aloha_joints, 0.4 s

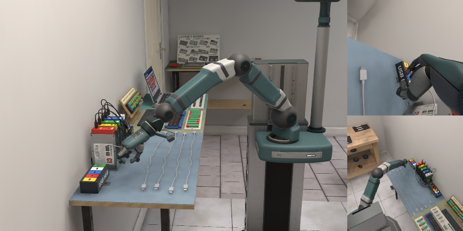R joints 61 37 84 7 -18, 413 -627 78, -3 -33 -94, 68 -70 23, 11, tips 17 28 106, 18 65 108, 6 43 74. Torso joints 494. Base. Camera 1790 -327 681, -95 -8 -29, -8 100 -2
[1.063, 0.652, 1.465, 0.118, -0.322, 0.11, 0.017, 0.028, 0.106, 0.018, 0.065, 0.108, 0.006, 0.043, 0.074, 0.494, 0.000, 0.000, 0.000]

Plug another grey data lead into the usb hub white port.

[1.055, 0.673, 1.397, 0.297, -0.049, 0.11, 0.017, 0.028, 0.106, 0.018, 0.065, 0.108, 0.006, 0.043, 0.074, 0.494, 0.000, 0.000, 0.000]
